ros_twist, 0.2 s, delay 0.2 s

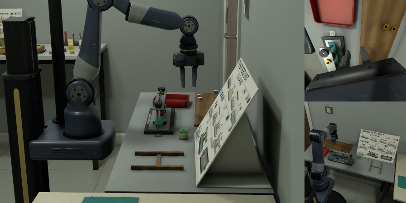R 474 14 117, 0 -1 -100, 96 26 0, 33. Base. Camera 464 -1880 570, -7 96 -27, 100 6 -2

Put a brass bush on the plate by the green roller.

twist: {linear: {x: 0.173, y: 0.091, z: -0.075}, angular: {x: 0.00, y: 0.01, z: 0.49}}
gripper: {position: 0.033}
cmd_vel: {linear: {x: 0.000, y: 0.000}, angular: {z: 0.00}}
